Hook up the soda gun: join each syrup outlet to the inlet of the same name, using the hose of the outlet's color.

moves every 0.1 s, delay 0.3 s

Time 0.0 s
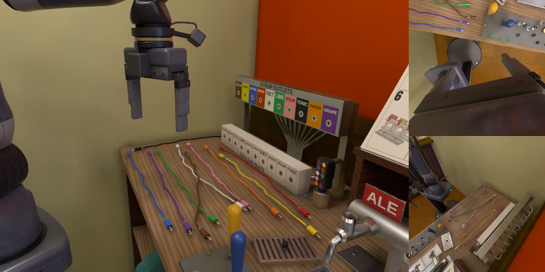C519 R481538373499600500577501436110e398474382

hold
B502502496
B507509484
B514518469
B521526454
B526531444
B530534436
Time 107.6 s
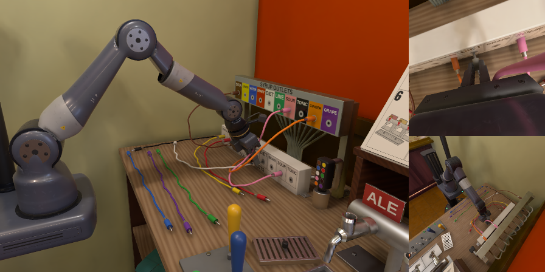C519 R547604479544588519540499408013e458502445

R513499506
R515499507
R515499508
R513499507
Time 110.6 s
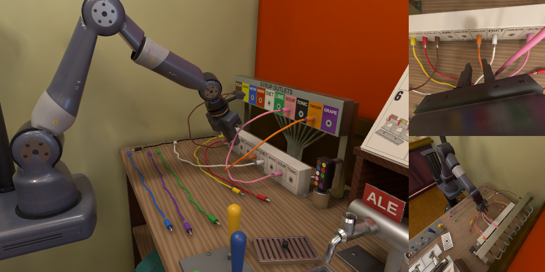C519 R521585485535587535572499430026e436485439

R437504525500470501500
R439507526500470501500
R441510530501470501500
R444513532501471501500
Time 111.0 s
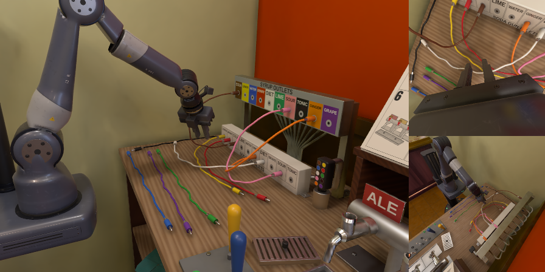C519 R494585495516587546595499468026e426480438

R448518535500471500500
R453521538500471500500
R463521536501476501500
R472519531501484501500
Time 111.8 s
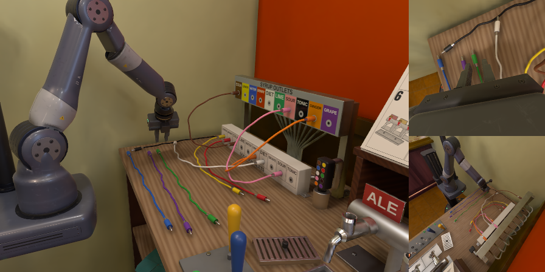C519 R457599522482587546593500536026e427486455

hold
hold
hold
hold
R501499498
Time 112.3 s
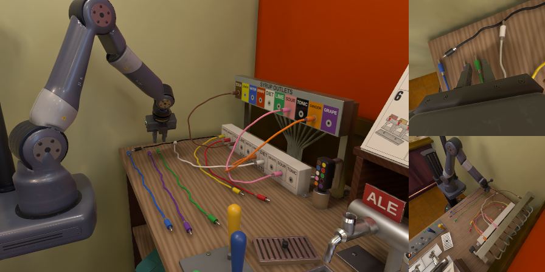C519 R456601524482587546593500536026e428486456

hold
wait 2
R499504499500499500494
R499509499
R498514498
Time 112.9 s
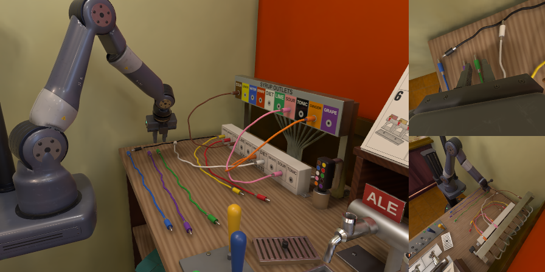C519 R456600524482587546593500536026e428486456

R497518498501499500500
R497519498
R499515499
R499510499
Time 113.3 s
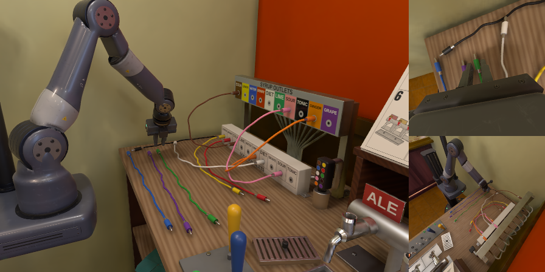C519 R455607524481587546593500538020e431489459

R499506498
hold
R499500499
hold
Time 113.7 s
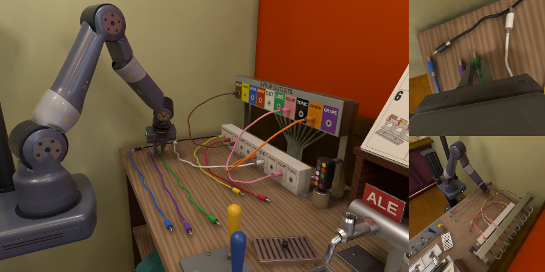C519 R455612523481587546593500538020e433491461

R500499499500500500480
hold
hold
hold
hold
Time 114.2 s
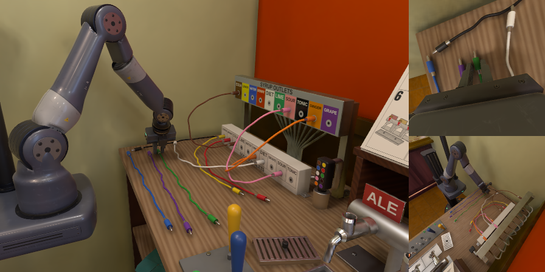C519 R455612523481587546593500538014e433491462

hold
R500491499
R501481499500502500500
R509470497500509500500
R520464495500518500500
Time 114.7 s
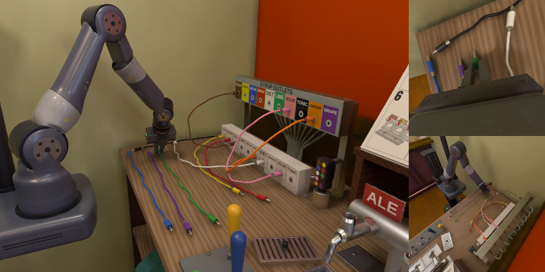C519 R455611523481587546593500538013e432491461

R532469493500524500500
R541479491500527500500
R546487490500529500500
R546492489500529500500
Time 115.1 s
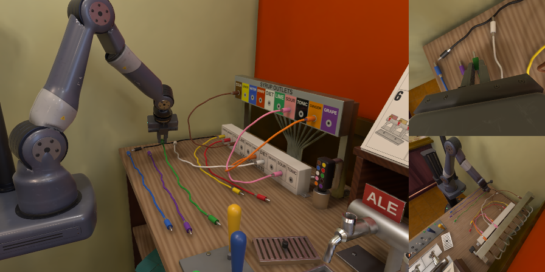C519 R463598522493587549599500515013e427485453

R547496489500530500500
R547498489500530500500
R548499488500530499500
R548500488500529499500
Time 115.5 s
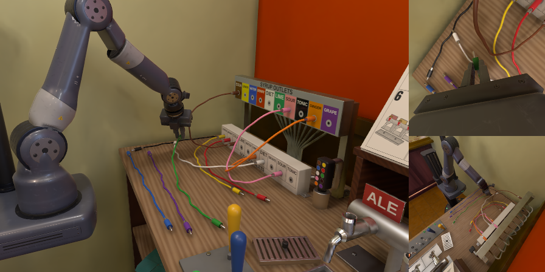C519 R483594518514587547596500472013e429485450

R547502489500529500500
R546504489500529500500
R546506490500529500500
R543509492500527500500
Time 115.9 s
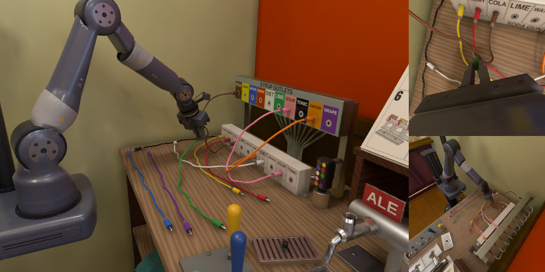C519 R504594513533587537575500433012e434488452

R536516497500520500500
R527521502500512499500
R519517504
R513508504501502500500
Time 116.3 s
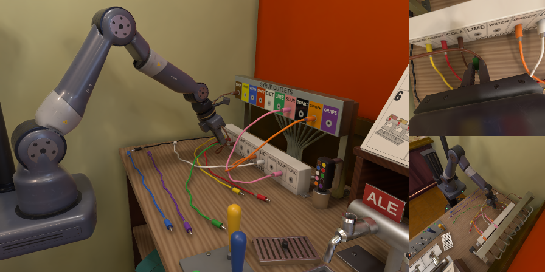C519 R523599510544587522545500411012e444496458

R506502502
hold
hold
hold
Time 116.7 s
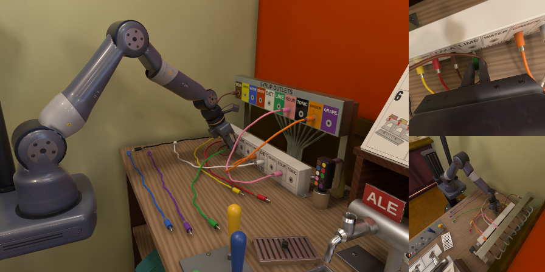C519 R529604512545587520540500408012e449501461

hold
hold
R499498499
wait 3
R495497497
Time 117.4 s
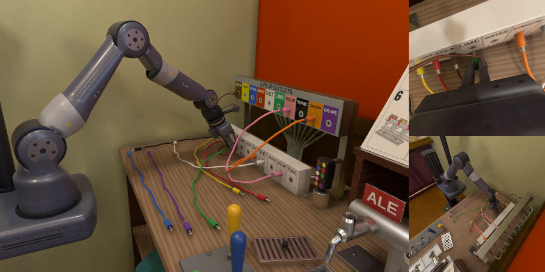C519 R529604512545587520540500408012e449501461

R489494493
R481490487
R474488481
R469487478
R466488476
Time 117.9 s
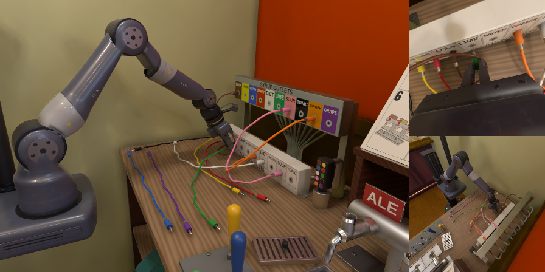C519 R526602510545587520540500409012e445497459

R466490477
R467491477
R473493480
R478494483
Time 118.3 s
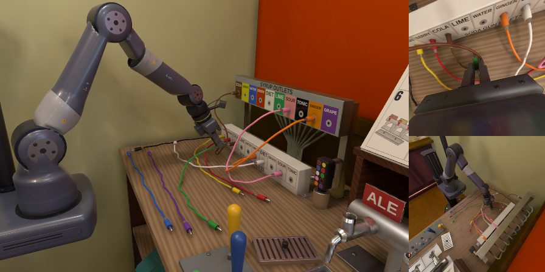C519 R512597501545587520540500409012e435488451

R485496489
R490498493
R495499496
hold
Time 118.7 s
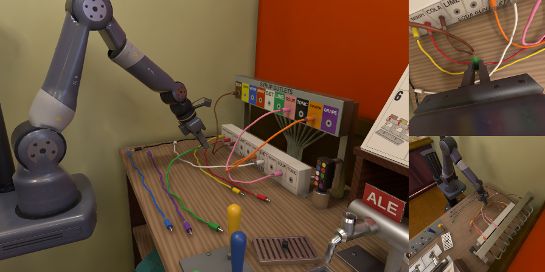C519 R501594493545587520540500409012e427483446

hold
hold
hold
hold
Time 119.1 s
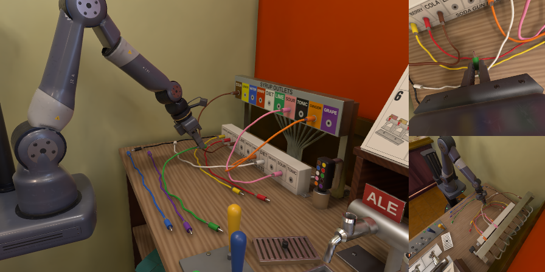C519 R500594492545587520540500409012e426482445

R500500499
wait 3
R507500504
R516500509
R528501516
R538502523500499499500
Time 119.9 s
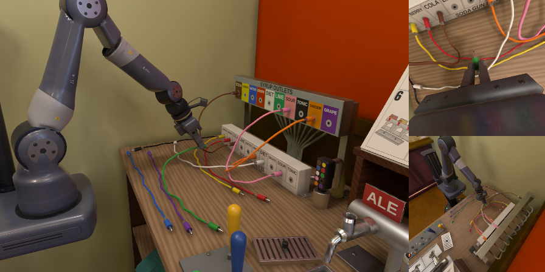C519 R501594493545587520540500409012e427483446

R543507527
R541511528
R533517525
R522519519
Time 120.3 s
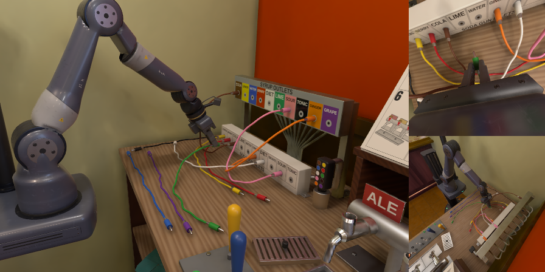C519 R516596502545587520541500409012e438490453

R515513512
R511506507
R505500502
R501499500
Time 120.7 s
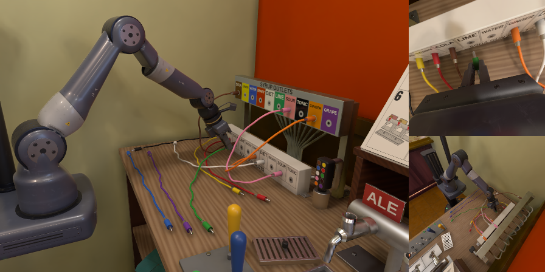C519 R528604511545587520541499409012e448500460

hold
hold
R501498500500501500500
R503498500
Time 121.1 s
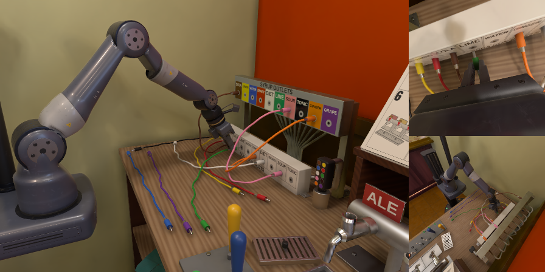C519 R529604512545587520541500409012e449501461

R504498501
R505499501
R506499502
R507499502
